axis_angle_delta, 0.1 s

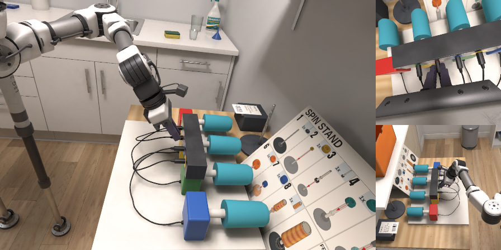R 714 45 136, 52 9 -85, 18 -98 0, 11. Camera 756 -500 553, -2 82 -57, 99 11 13

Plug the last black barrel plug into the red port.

rotation: -0.07 -0.58 -0.81 0.1; gripper: 3.0
